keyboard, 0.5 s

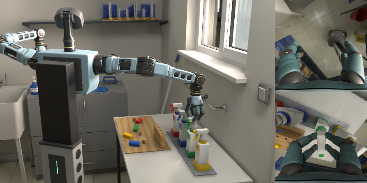R 309 601 1529, -1 100 -1, 53 0 -85, 15, tips 19 -15 129, 19 16 130, -19 16 131, -19 -15 130. L -688 404 2080, 0 100 0, 95 0 -31, 112, tips 19 66 131, 19 -66 131, -19 -66 131, -19 66 131. Base. Camera 840, 0 28 96, 100 0 0

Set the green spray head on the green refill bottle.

R> a1 f2 w1 x14 L> a1
